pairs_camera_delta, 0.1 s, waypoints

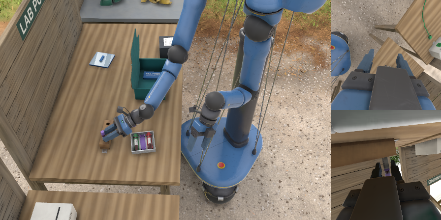R -281 121 1614, -86 51 5, 37 68 -63, 29. L 132 153 1446, -27 84 47, -83 4 -55, 66. Base. Camera 1346, -2 -67 -75

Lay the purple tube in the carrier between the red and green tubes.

R: position x=+0 y=+0 z=+0 rotation rx=+0.1 ry=-0.1 rz=-0.1 grip=-19 | L: position x=+0 y=-1 z=+0 rotation rx=-0.4 ry=-0.1 rz=-0.1 | base forward=+0 left=+0 turn_left=+0.1
